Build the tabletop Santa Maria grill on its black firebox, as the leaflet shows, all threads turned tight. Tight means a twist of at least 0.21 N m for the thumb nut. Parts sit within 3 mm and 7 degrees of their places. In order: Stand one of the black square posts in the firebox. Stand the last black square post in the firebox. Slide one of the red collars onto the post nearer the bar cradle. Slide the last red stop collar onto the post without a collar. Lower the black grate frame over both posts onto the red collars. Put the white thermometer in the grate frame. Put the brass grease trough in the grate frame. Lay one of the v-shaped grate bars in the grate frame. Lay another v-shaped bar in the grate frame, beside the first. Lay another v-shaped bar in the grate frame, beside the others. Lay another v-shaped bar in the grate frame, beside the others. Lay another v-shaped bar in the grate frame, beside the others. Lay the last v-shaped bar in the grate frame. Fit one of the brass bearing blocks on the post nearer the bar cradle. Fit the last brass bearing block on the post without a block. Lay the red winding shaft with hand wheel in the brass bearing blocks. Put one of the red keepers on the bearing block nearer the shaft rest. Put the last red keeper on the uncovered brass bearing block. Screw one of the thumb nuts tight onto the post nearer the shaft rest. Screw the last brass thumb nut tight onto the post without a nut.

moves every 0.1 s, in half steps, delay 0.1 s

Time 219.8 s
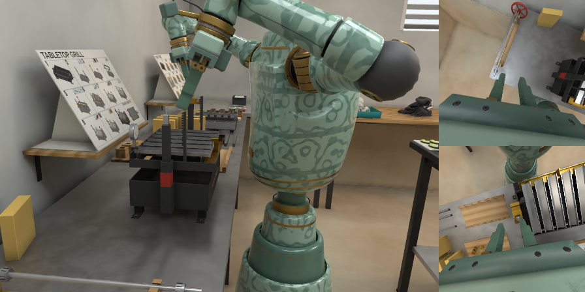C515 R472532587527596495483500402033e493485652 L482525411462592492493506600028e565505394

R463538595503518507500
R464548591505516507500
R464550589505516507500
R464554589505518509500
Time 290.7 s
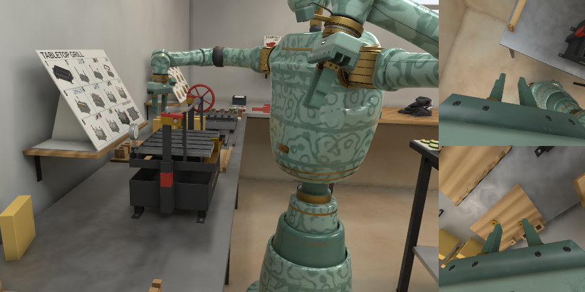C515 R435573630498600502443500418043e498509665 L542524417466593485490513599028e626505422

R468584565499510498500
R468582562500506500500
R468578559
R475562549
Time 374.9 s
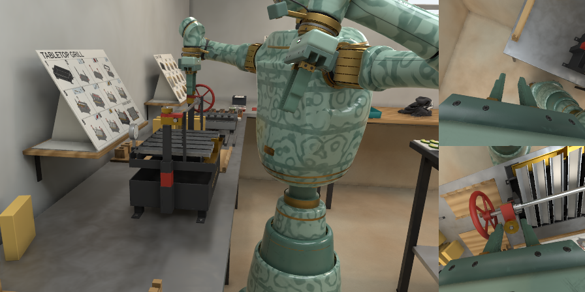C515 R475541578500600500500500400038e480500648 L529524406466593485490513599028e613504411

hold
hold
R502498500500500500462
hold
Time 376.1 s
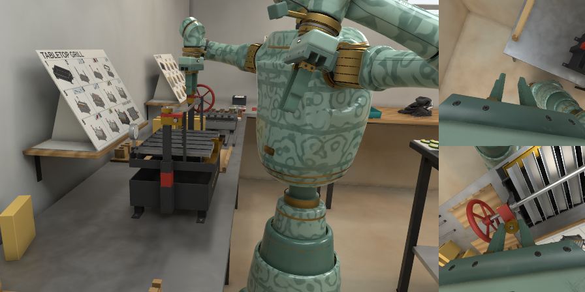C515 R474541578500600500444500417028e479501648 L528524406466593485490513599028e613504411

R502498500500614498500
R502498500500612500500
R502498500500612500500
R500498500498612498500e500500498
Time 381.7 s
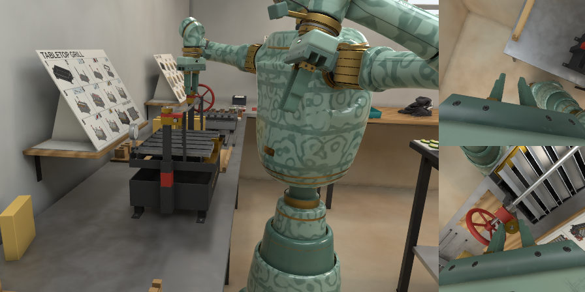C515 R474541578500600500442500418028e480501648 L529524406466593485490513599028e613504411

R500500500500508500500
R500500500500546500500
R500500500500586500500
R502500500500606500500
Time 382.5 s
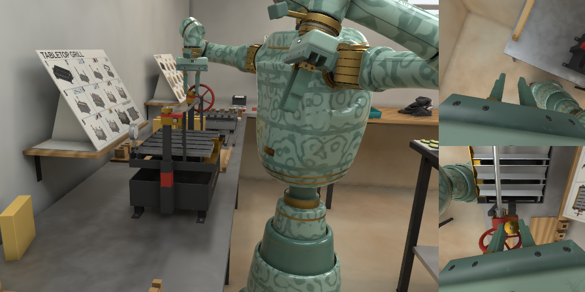C515 R474541578500600500400500507028e479503648 L529524406466593485490513599028e613504411

R502500500498610498500e502502504
R500500500500610498500
R500500500500612498500
R500500500498610498500
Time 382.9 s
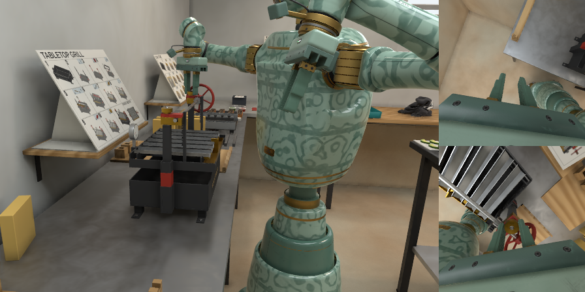C515 R474541578500600500436500577028e479504648 L529524406466593485490513599028e612505411

R502500500498610498500
R502500500498612498500
R500500500500612498500
R500500500500610498500
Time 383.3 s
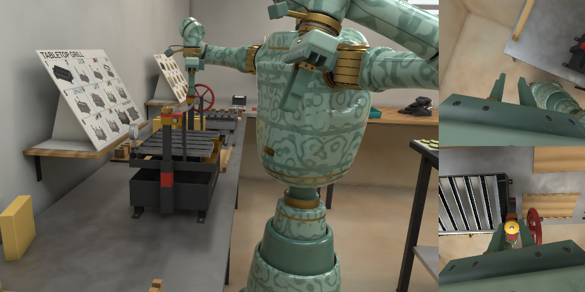C515 R475541578500600499512501599028e478506647 L529524406466593485490513599028e612505411

R500498500500610500500
R500498500500610500500
R500498500500604498500
R500498500500566498500
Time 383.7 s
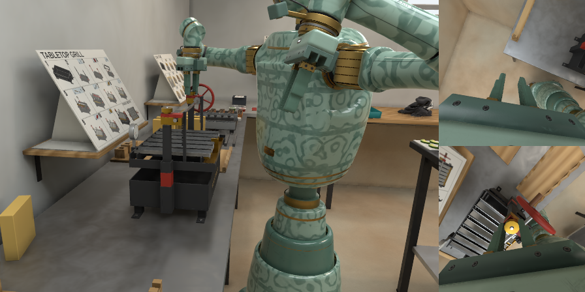C515 R474541578499600500580501560028e478508646 L529524406466593485490513599028e612505411

R502498500500524500500
hold
hold
R500498500500540500500e500498502
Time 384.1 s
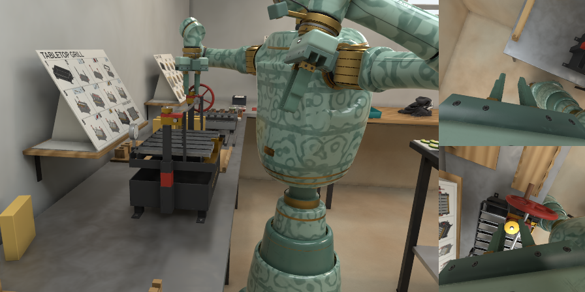C515 R474541578499600500590501544028e477508646 L529524406466593485490513599028e612505411

R500498500498572500500
R500498500498556500500
R500498500500522500500
hold
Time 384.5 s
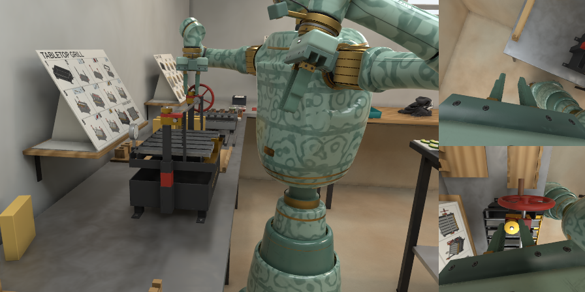C515 R474541578499600499599501510028e477509646 L528524406466593485490513599028e612505411

R502498500
R502498500500500500500
R502498500500510500500
R502498500500532500500
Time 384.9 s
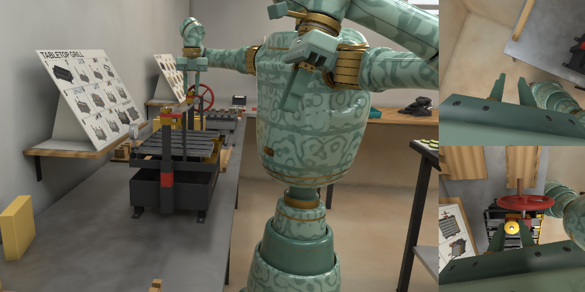C515 R474541578499600500600501508028e477509646 L528524406466593485490513599028e612505411

R502498500500542498500
R502498500500528498500
hold
hold
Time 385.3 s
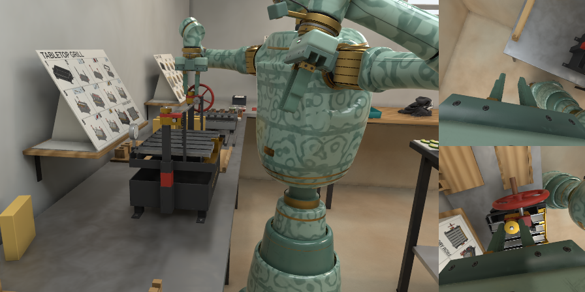C515 R474541578500600500599500489028e477509646 L528524406466593485490513599028e612505411

R490500490500488500500
R480498482500474502500
R482500484500478502500
hold
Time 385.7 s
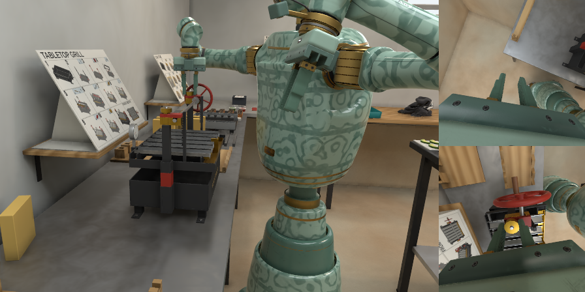C515 R473541577501600501600499501028e475509644 L529524406466593484490513599028e612505411

R490500490
hold
R492500492
R500500504
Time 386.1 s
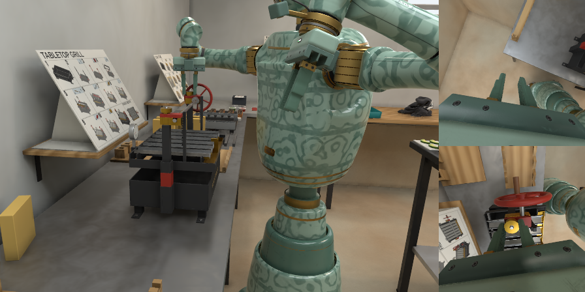C515 R473541577501600501600499502028e475509644 L529524406466593484490513599028e612505411

R510500514
R510500516
R506500510
R502500502500500500500
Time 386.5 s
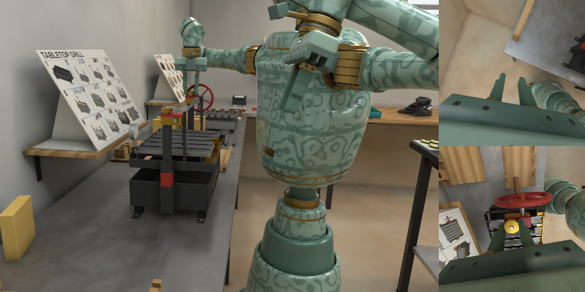C515 R474541578499600499600501502027e478509646 L529524405466593485490513599028e613505411

R502500496500500500511
R500498496
hold
hold
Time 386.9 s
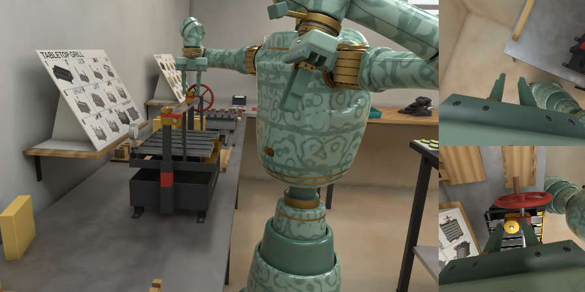C515 R474541578499600499600501502038e477509646 L529524406466593485490513599028e612505411

hold
hold
hold
hold
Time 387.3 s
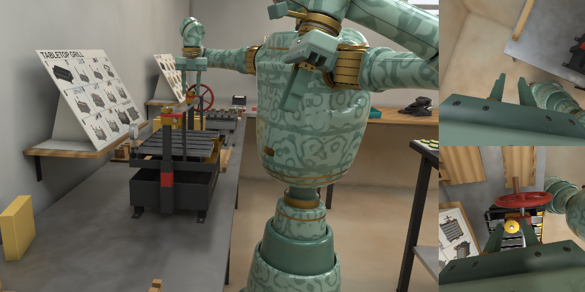C515 R474541578499600499600501502038e477509646 L529524406466593485490513599028e612505411

R502476500
R504452500
R510432502498500506500
R518424506496500514500
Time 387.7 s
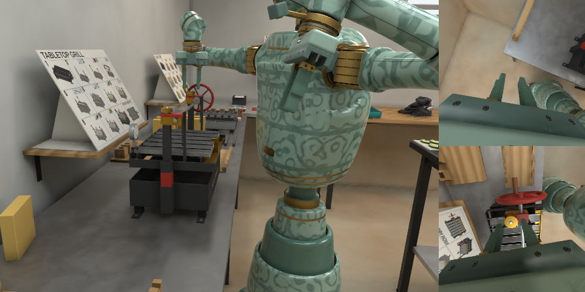C515 R475532578498600499600502502038e476505644 L528524406466593485490513599028e612505411

R528424510494500522500
R534430510494500526532
R530444508494500524500e510460506
R522458506494500518500e512466506
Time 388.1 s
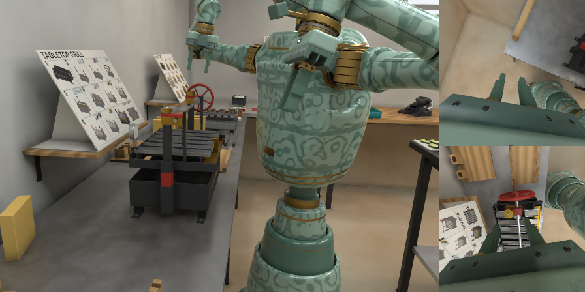C515 R481518579480598494598520501070e477497645 L529524406466593485490513599028e612504411

R512478504498500510500
hold
hold
hold
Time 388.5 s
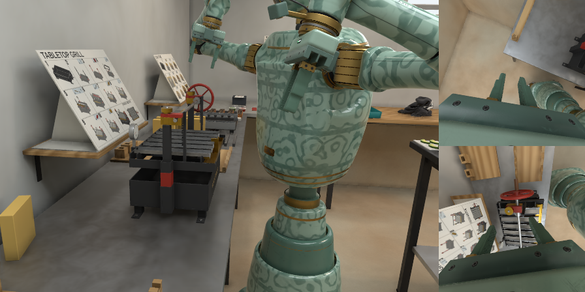C515 R482515580476597494597524501070e478494645 L528524406466593485490513599028e613504411

hold
hold
hold
hold
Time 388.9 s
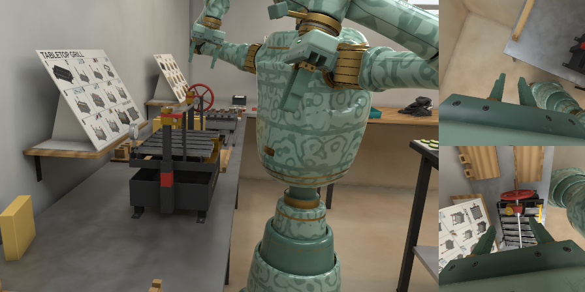C515 R482515580476597494597524501070e478494645 L529524406466593485490513599028e613504411

hold
hold
hold
hold
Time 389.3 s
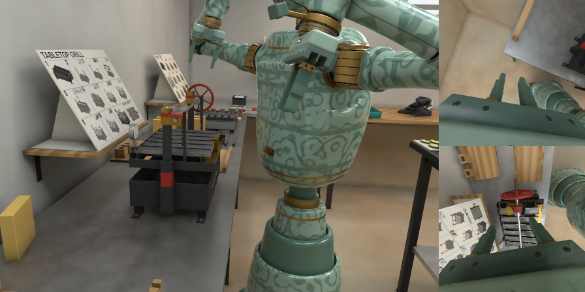C515 R482515580476597494597524501070e478494645 L529524406466593485490513599028e613504411

done
